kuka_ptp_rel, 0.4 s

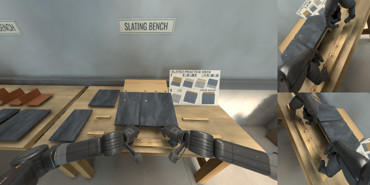R joints 64 56 -75 133 34 -66 46, 424 -135 825, 16 -4 -99, 83 54 11, 11, tips 17 29 107, 18 65 108, 7 43 74, -10 41 66, -21 39 60. L joints 55 36 -70 129 23 -81 48, 421 50 810, 16 4 -99, -85 52 -12, 11, tips 18 -29 106, 17 -66 107, 7 -44 74, -10 -40 66, -21 -39 59. Torso joints 225. Base. Head 3 28. Camera 138 4 1330, 83 5 -56, 5 -100 -1

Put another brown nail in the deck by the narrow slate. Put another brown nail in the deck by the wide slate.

R: PTP_REL {A1 -1.80, A2 -0.24, A3 -0.69, A4 -0.86, A5 -2.38, A6 1.23, A7 0.32}
R: GRIP(10.7)
L: GRIP(10.4)
